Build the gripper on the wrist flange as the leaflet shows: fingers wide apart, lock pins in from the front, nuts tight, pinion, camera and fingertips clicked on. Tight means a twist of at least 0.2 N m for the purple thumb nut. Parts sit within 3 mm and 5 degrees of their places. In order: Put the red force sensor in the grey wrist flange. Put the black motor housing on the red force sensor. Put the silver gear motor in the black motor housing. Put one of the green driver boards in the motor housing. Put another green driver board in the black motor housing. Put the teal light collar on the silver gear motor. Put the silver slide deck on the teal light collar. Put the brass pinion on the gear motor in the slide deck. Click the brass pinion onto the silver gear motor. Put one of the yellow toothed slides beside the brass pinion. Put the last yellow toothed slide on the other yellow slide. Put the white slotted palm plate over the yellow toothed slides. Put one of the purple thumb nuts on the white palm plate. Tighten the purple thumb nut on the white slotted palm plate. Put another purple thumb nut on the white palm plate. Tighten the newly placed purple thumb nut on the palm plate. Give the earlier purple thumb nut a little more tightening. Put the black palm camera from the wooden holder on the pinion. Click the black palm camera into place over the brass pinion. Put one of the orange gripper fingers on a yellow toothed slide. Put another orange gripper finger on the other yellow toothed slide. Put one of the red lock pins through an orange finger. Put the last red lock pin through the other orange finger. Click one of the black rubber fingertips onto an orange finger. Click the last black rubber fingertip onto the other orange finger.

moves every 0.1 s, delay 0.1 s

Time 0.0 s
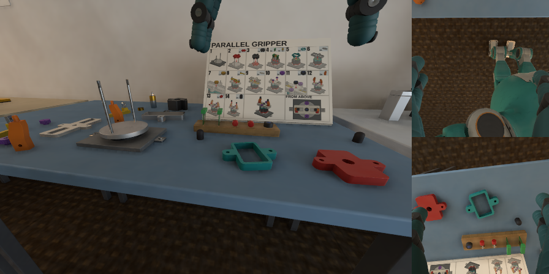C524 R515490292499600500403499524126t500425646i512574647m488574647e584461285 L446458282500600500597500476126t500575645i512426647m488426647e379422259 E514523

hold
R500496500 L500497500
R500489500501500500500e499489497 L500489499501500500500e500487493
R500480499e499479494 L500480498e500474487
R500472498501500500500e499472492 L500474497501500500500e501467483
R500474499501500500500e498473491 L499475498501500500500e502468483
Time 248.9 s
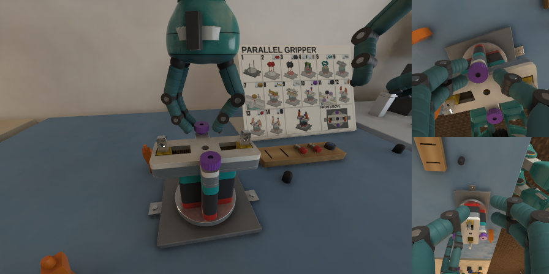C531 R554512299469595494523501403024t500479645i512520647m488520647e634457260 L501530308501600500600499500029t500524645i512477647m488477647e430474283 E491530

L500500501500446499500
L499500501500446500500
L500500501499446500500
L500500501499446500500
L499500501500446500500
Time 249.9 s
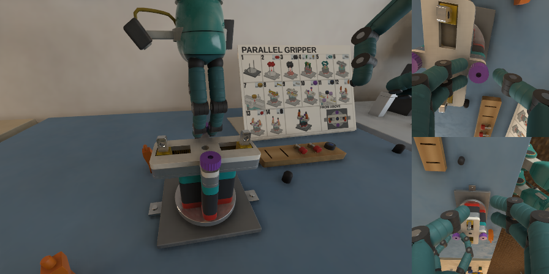C531 R554512299469595494523501403024t500479645i512520647m488520647e634457260 L500530308501600500456500590029t500524645i512477647m488477647e430476283 E491530

L499500499500453499500t500496500i500506499m500505500e499507500
L499500500499462500500t500496500i500506500
L500500500499478500500t500496500i500505500m500505500
Lt500496500i500504500m500505500
L500500500500504500500t500496500i500499500m500505500
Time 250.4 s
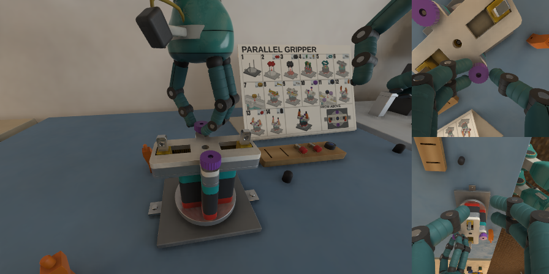C531 R554511299469595494523501403024t500479645i512520647m488520647e634457260 L500529308501600500415501553019t500519645i512483647m488482647e430478283 E491530

L500500500500514500500t500496498i500505498m500504498
L501500500500529500500t500489495i500510496m500508496
L501500501501544500500t500488495i500512496m500509496
L501500501501552500500t500488495m500509497
L501500501500554500500t500486495i500512496m500510497
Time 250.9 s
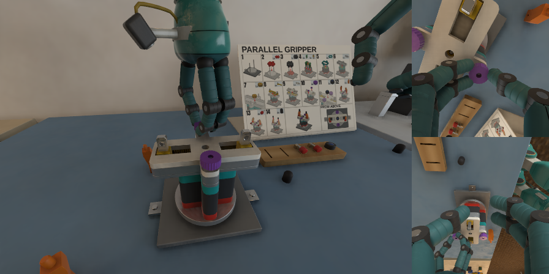C531 R554511299469595494523501403024t500479645i512520647m488520647e634457260 L500529308501600500461500592015t500517645i512484646m488484646e430477283 E491530

L502500501500554500500t500484493i500513495m500511496
L502500500501554500500t500483492i500515494m500513495
L502500500501554500500
L502500499501554500500
L502499499500554500500t500484493
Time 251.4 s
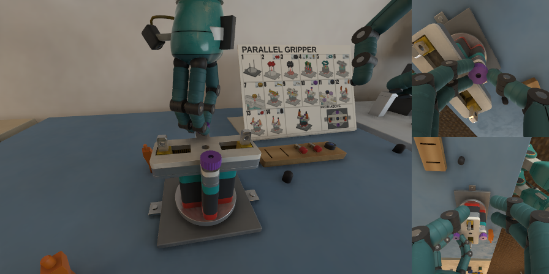C531 R554511299469595494523501403024t500479645i512520647m488520647e634457260 L501530308501600500558499581014t500516644i512485646m488484646e430475283 E491530

L502499499500554500500
L502500498501554500500
L501500498501554500500
L501499498500554500500
L501500498500554500500
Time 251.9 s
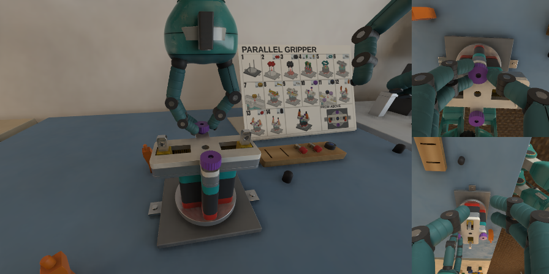C531 R554511299469595494523501403024t500479645i512520647m488520647e634457260 L501530308501600500600499504014t500516644i512485646m488484646e430474283 E491530

L500500498500554500500
L500500498501554500500
L500500498501554500500
L499500499500554500500
L499500499500554501500
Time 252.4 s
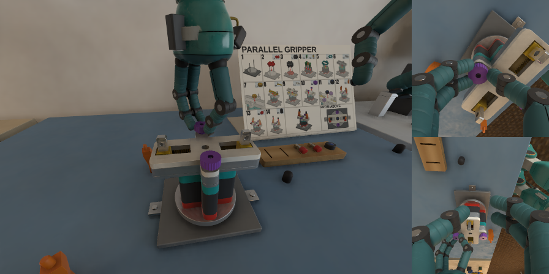C531 R554511299469595494523501403024t500479645i512520647m488520647e634457260 L501530307501600500547500412014t500516644i512485646m488484646e430473283 E491530

L499500499500554501500
L499500499500554500500
L499500500500554500500
L499500500500554500500
L499500500500553500500t500486495i500512496m500511496
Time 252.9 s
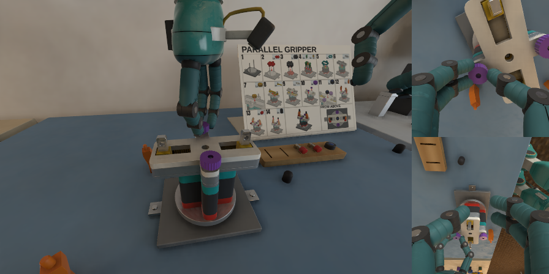C531 R554511299469595494523501403024t500479645i512520647m488520647e634457260 L501530307501600500450501413014t500516644i512485646m488484646e429472283 E491530

L499500500500546500500t500494498i500505499m500505499
L499500501500537501500t500501500i500499500m500499500
L500500500500523501500t500502500i500498500m500498500
L500500500t500503500i500497500m500497500
Lt500503500i500497500m500496500
